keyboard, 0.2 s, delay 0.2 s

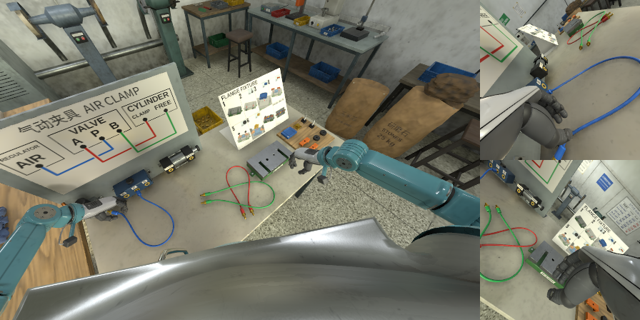R 231 553 336, 0 100 0, -58 0 81, 20, tips 15 29 124, 24 64 126, 6 64 125. L -493 661 187, -2 100 -3, -55 -3 -84, 20, tips 15 -29 124, 24 -64 125, 7 -64 125. Base. Camera 716, 0 83 56, 100 0 0

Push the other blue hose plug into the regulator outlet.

L> a9 f6 s2 q3 x1
